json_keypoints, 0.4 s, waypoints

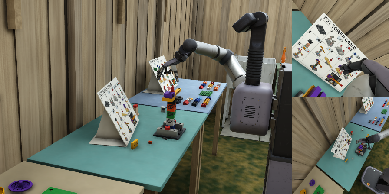R 460 -115 321, 0 2 -100, 100 -1 0, 81, tips 13 -10 103, 20 89 104, 5 89 106, -8 34 55. Base. Camera 39 1517 651, 30 -92 -25, -95 -32 4
{"arm": {"points": [460.0, -118.2, 440.9, 410.0, -115.0, 320.8, 510.6, -115.8, 321.1], "thumb": [12.5, -10.3, 103.2], "index": [19.6, 89.2, 104.3], "middle": [5.3, 89.2, 105.6], "ring": [-8.1, 34.0, 55.1]}, "base": [0.0, 0.0, 0.000]}

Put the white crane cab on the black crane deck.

{"arm": {"points": [457.9, -116.8, 441.1, 407.9, -113.6, 321.1, 508.4, -114.4, 321.3], "thumb": [13.2, -9.9, 103.8], "index": [19.4, 89.1, 104.6], "middle": [5.6, 89.9, 105.7], "ring": [-8.1, 33.9, 54.2]}, "base": [19.5, -17.3, -0.060]}
